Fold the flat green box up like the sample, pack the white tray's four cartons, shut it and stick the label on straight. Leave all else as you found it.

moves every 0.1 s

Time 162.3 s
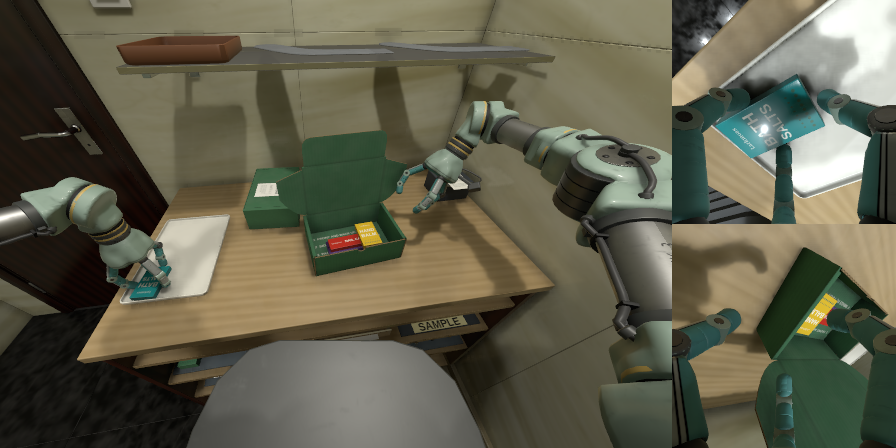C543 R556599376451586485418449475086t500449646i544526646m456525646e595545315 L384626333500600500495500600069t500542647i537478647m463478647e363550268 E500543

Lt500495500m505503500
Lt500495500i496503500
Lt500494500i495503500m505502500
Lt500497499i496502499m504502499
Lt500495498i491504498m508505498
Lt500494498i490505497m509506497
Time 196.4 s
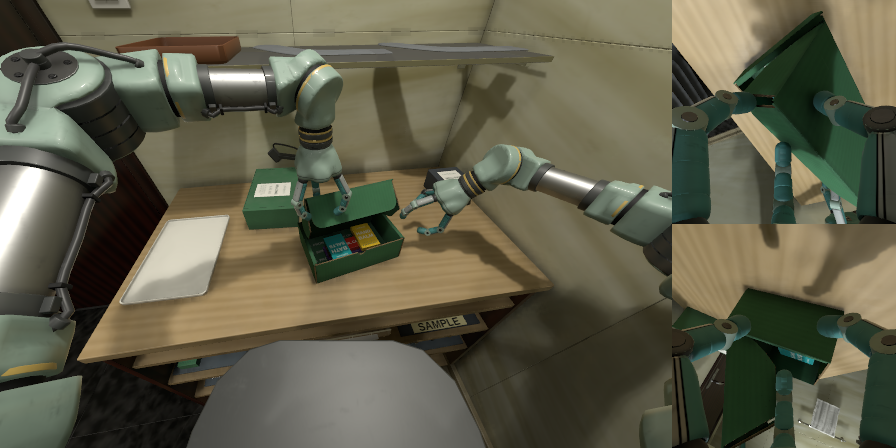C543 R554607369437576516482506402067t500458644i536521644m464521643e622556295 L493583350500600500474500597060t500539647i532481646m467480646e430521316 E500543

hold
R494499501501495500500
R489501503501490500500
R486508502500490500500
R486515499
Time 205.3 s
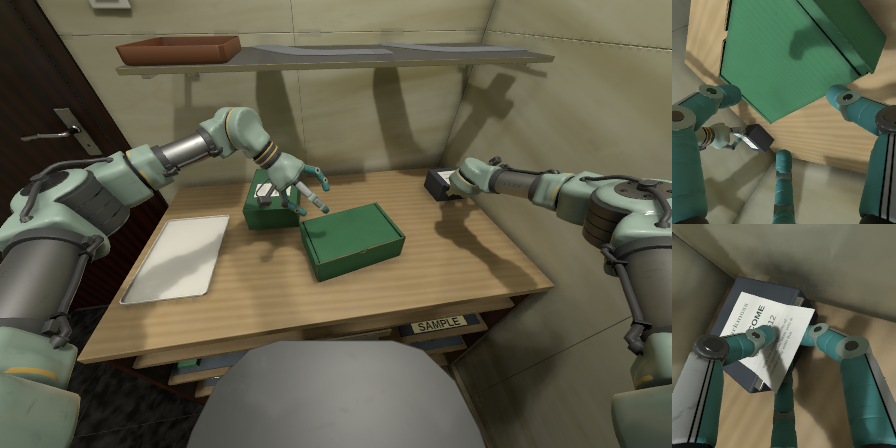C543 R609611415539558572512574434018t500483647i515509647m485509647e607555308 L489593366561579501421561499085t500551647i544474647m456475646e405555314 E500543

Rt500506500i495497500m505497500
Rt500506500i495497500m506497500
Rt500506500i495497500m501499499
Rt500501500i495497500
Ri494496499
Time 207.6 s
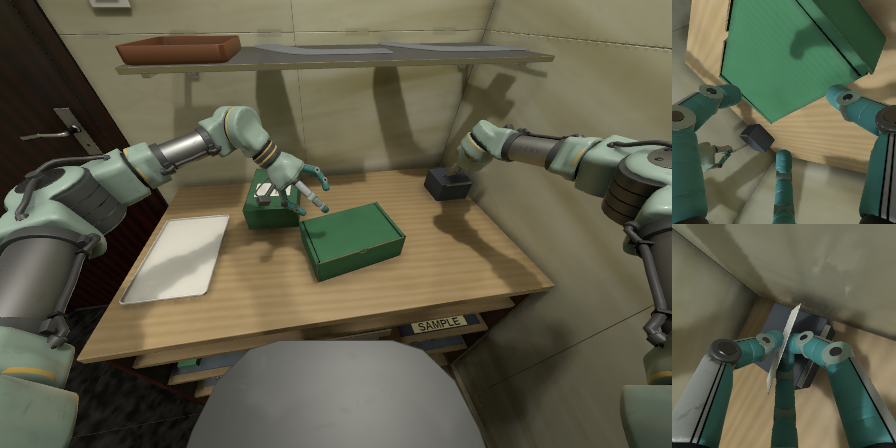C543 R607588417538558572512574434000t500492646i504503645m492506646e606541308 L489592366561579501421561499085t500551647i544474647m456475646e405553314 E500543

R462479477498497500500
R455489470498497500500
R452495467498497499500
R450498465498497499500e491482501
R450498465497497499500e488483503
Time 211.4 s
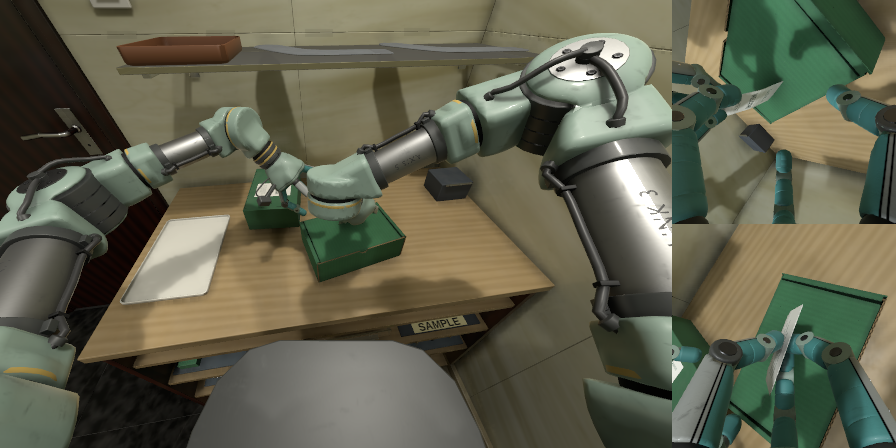C543 R516591360526568569524564427000t500492646i503505645m491506646e564519316 L489592366561579501421562499085t500551647i544474647m456475646e406554314 E500543

R502519496i495495497
R504518492
R504517490500500500500
R504517489
R504518490
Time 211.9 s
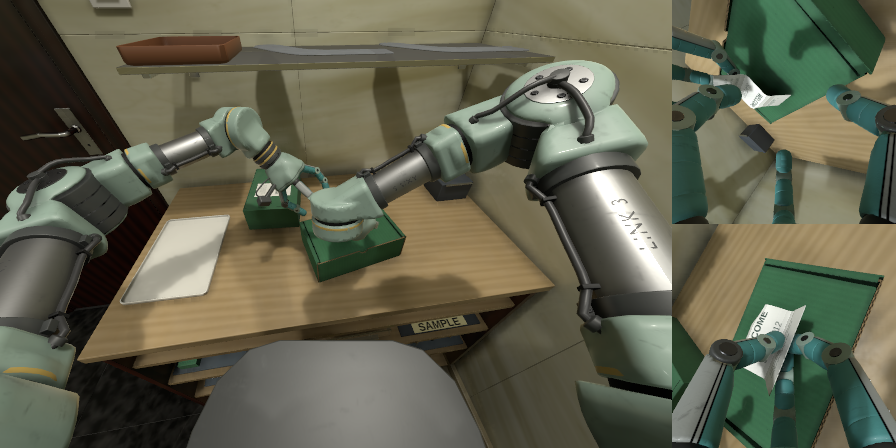C543 R517599357526568568522564427000t500492646i503505645m491506646e563525318 L489592366561579501421561499085t500551647i544474647m456475646e406554314 E500543

R504517492
R503514494e497508503 L502499499
R502508496 L519499503
L541499507
L556499510
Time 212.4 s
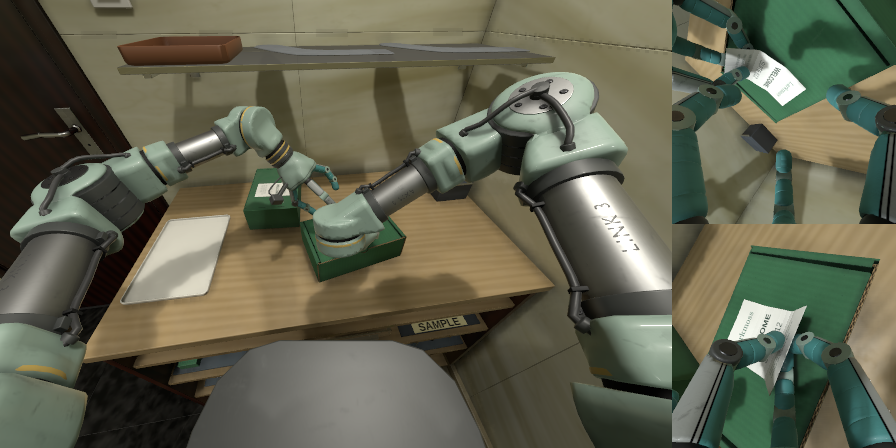C543 R519605354526568568522564427000t500492646i503505646m491506646e562527319 L498593368562579500421562499085t500551647i544474647m456475646e411554316 E500543

L559499510
L553501509
L545503506
L531508501
L517513496
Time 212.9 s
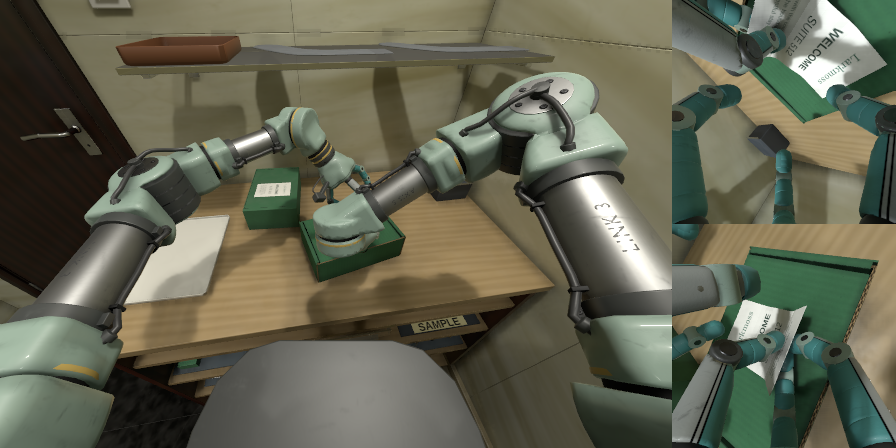C543 R518605354526568568522564427000t500492646i503505646m491506646e562527319 L518594372561579500421561499085t500551647i544474647m456475646e431554323 E500543

L506512495
L502506496
hold
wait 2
R500499499
L500499498
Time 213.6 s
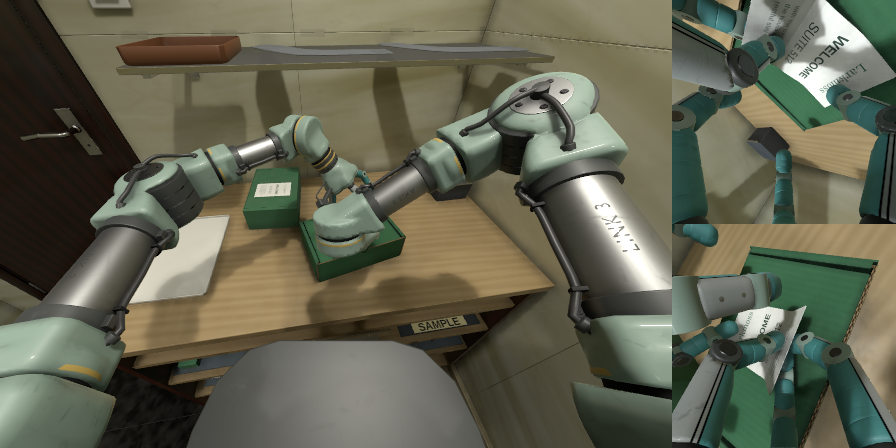C543 R518605354526568568522564427000t500492646i503505646m491506646e562527319 L520598371561579501421561499085t500551647i544474647m456475646e432556323 E500543

hold
hold
hold
L500503500
L500508501
L500511500
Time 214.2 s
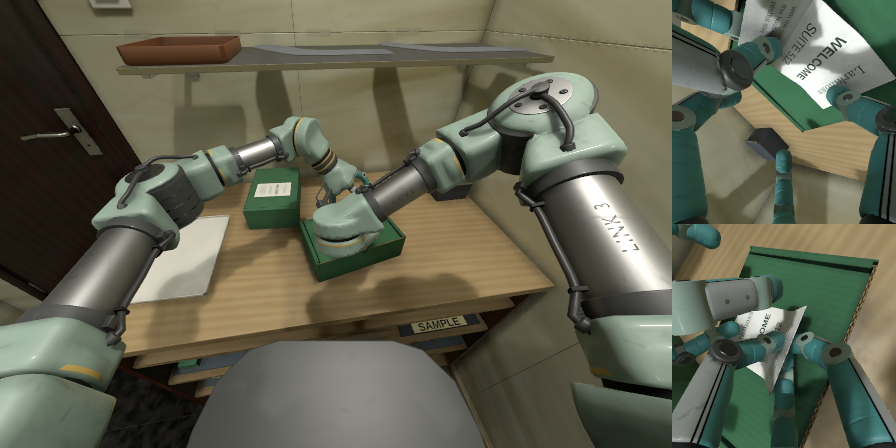C543 R518605354526568568522564427000t500492646i503505646m491506646e562528319 L520599371561579501421561499085t500551647i544474647m456475646e432557323 E500543

L500510499
hold
L501505498t500503500
Lt500505500
Lt500506500
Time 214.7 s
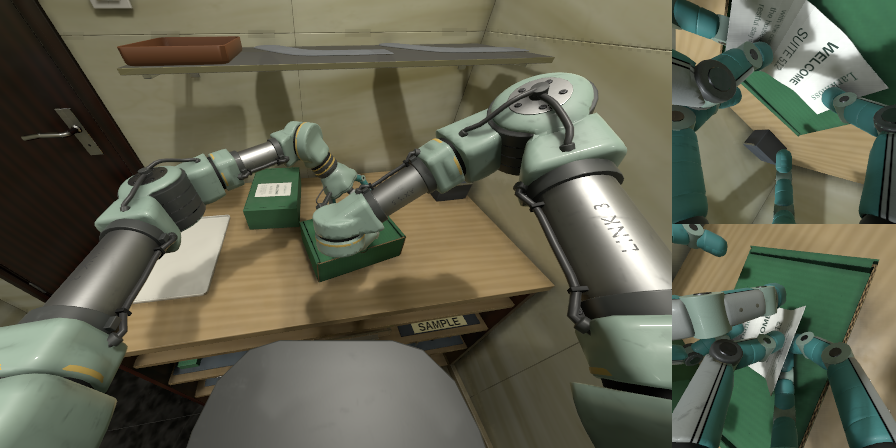C543 R518605355526568568522564427000t500492646i503504646m491506646e562528320 L520601371561579501421561499082t500546646i544474647m456475646e432558323 E500543

Lt500507501
Rt500504498i496496497m505496497 Lt500508501
Rt500501499i499499499m502499499 Lt500509501
Rt500499500i501500500m499500500 Lt500510501
Rt500498500i502501500m498501500
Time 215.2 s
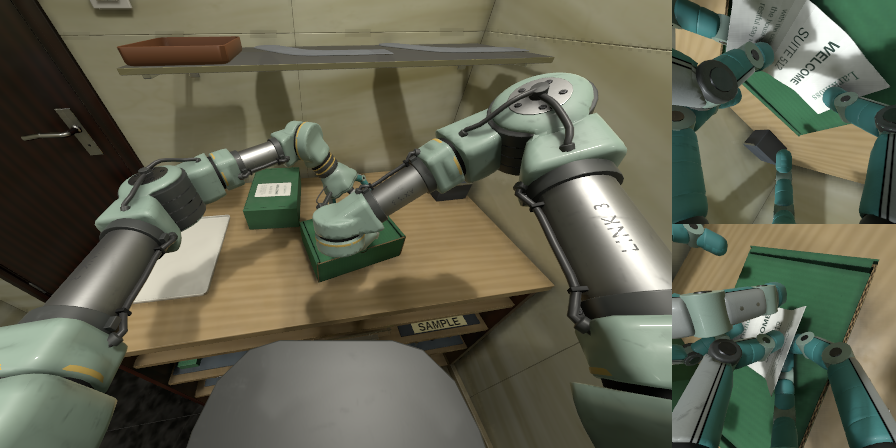C543 R518605355526568568522564427001t500491646i504505645m491506647e562528320 L520601371561579501421561500083t500547646i544474647m456475646e432558323 E500543

Rt500497500i503502500m497502500 Lt500511501
Rt500496500i505503500m496502500
Rt500494500i510504501 Lt500512501
Ri512504502m498500500
Ri513504503 Lt500512501
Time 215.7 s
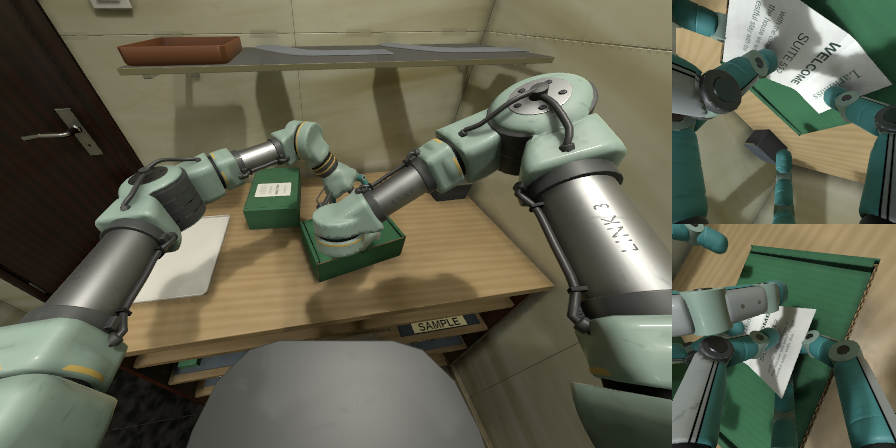C543 R518606355526568568522564427012t500485646i508507644m486508647e562528320 L520601371561579501421561500084t500548646i544474647m456475646e432558323 E500543

Ri512503503 Lt500513501
Ri508502502
L500505499t500514501
hold
Lt500514500
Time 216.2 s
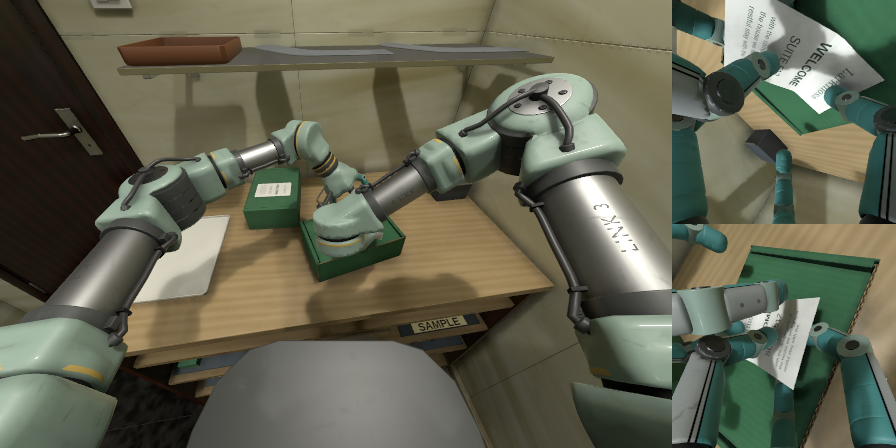C543 R518606355526568568522564427017t500484646i516509647m486508647e562528320 L520601371561579501421561500084t500549647i544474647m456475646e432558323 E500543

Ri503501501 Lt500514500
Ri497499500 Lt500515499
Ri495499499
hold
R499499500i497499499
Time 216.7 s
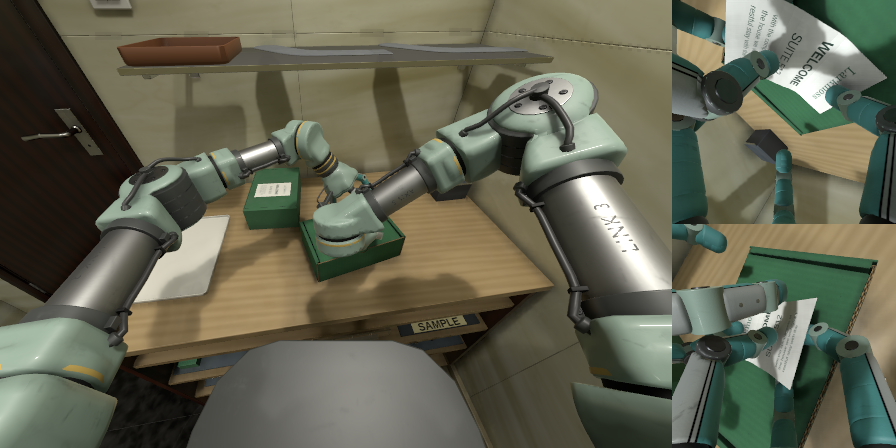C543 R518605355526568568522564427017t500484646i516509647m486508647e562528320 L520601371561579501421561500085t500550646i544474647m456475646e432558323 E500543

Lt500515500
hold
hold
R501497496t500495500i504502500m496503500 Lt500514500
R502496492t500487500i511506500m489507500
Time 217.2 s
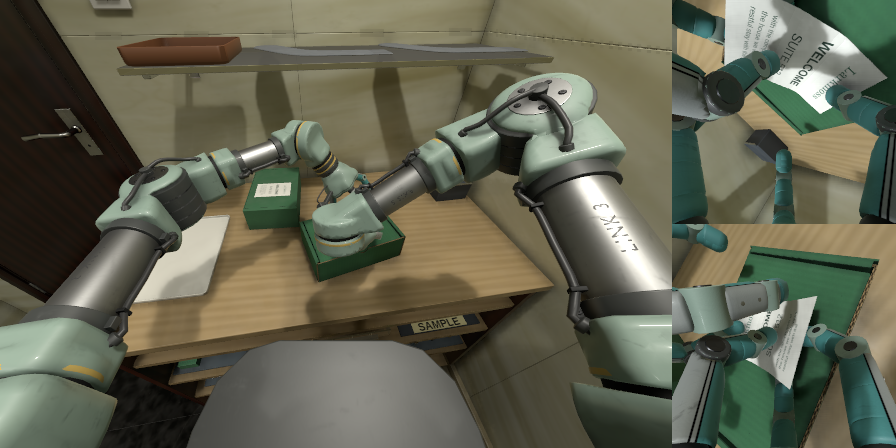C543 R518605354526568568522564427017t500483646i515509646m486508647e562528320 L520601371561579501421561500085t500550646i544474647m456475646e432558323 E500543

R504495488t500479500i518510500m482511500
R506495484t500474500i522513500m477513500
R508494480t500475500i523513500m477513500
R510494477m479513500
R510494474m482513499
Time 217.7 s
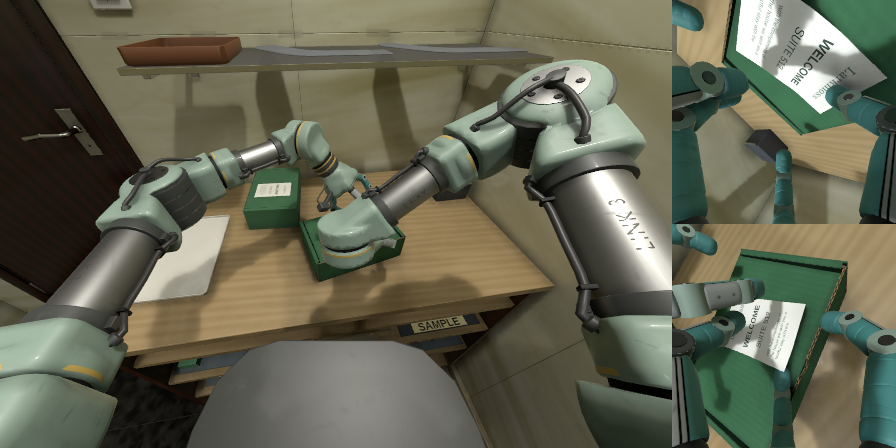C543 R521603347526568568522565427077t500451646i542524647m462519646e563524319 L520601372561579501421561500085t500550646i544474647m456475646e432558323 E500543

R513493474499500499500m484513499
R522492478497500499500m488512499 L500505496
R533490485496500498500m491511499 L502505492t500513499
R542488494494499497500m496511499 L505505486
R547488505493499497500m502510499 L508505479t500513500
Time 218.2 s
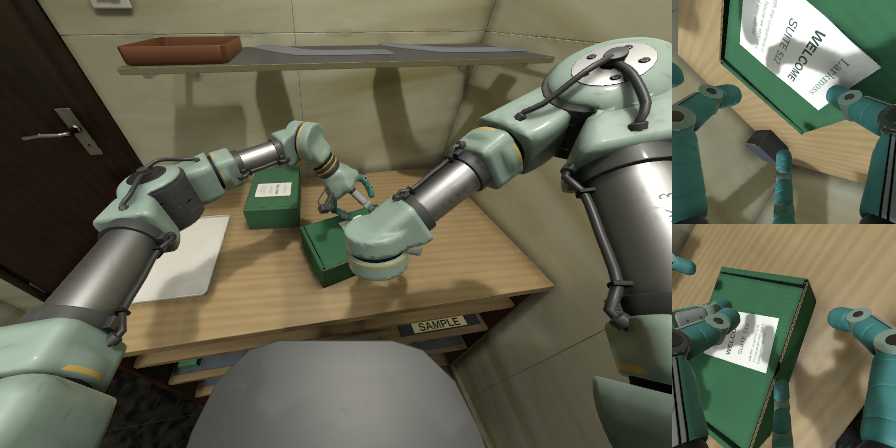C543 R533599339527570566523562425095t500448646i545526646m445530645e574519315 L521601369561579501421561500086t500551646i544474647m456475646e431558323 E500543

R548488513492499498500m507499501 L510506474499500499500
R549489515492500498500m509495501 L510506473t500510501
R548489515493500497500 L510507472t500508501
R545489514494499497500 L510507471
R530492509 L510507473t500508500
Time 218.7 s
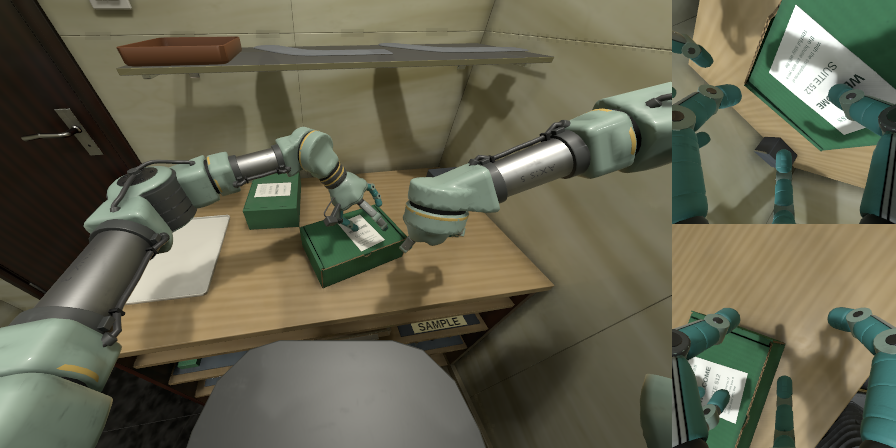C543 R555594346530576557526551418089t500448646i545526646m454527646e600518303 L525601358561579502421561500086t500552646i544474647m456475646e428558322 E500543

L509507475t500508500
L507506480t500507500
R498498500500501500500 L505506485t500507501
L503505490
L502504493t500507501
